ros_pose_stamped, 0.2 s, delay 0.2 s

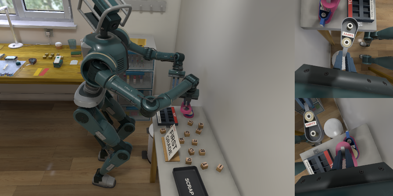R 537 -70 78, 3 33 -94, 100 -6 1, 10. L 470 109 71, -4 -45 -89, -100 7 0, 10. Base. Camera 347 -1133 832, -4 82 -57, 100 8 5
right_pose: {position: {x: 0.5371, y: -0.0699, z: 0.0781}, orientation: {x: -0.719, y: -0.675, z: -0.125, w: 0.112}}
right_gripper: {position: 0.0104}
left_pose: {position: {x: 0.4700, y: 0.1090, z: 0.0708}, orientation: {x: 0.662, y: -0.712, z: 0.157, w: 0.171}}
left_gripper: {position: 0.0104}
base: {forward: 0.0000, left: 0.0000, turn_left: 0.000}

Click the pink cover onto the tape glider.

right_pose: {position: {x: 0.5591, y: -0.0522, z: 0.0641}, orientation: {x: -0.719, y: -0.675, z: -0.125, w: 0.112}}
right_gripper: {position: 0.0000}
left_pose: {position: {x: 0.4701, y: 0.1092, z: 0.0709}, orientation: {x: 0.662, y: -0.712, z: 0.158, w: 0.172}}
left_gripper: {position: 0.0000}
base: {forward: 0.0001, left: 0.0000, turn_left: 0.000}
